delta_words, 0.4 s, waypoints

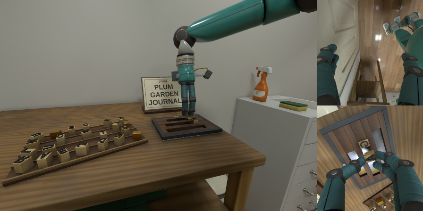R 95 142 435, 5 98 -18, -5 -18 -98, 14, tips 0 -17 145, 12 17 147, -12 13 146. L -301 -74 -274, -1 100 0, 96 1 27, 126, tips 0 75 145, 12 -74 147, -12 -74 147. Base. Head -46 16. Camera 201, 0 27 96, 100 0 0

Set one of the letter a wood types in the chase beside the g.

R right 2 down 7 ccw 1 close 14t500502499i500495499m500500500 L right 0 B500500500
